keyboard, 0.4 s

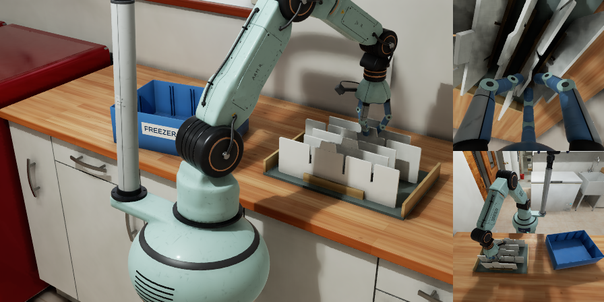R 382 748 1566, -1 100 0, 59 0 81, 21, tips 0 -18 147, 16 9 147, -16 9 147. Base. Camera 882, -1 46 89, 100 2 0

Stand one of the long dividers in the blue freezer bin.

> x8 thumb 0 5 0 index -5 -3 0 middle 5 -3 0
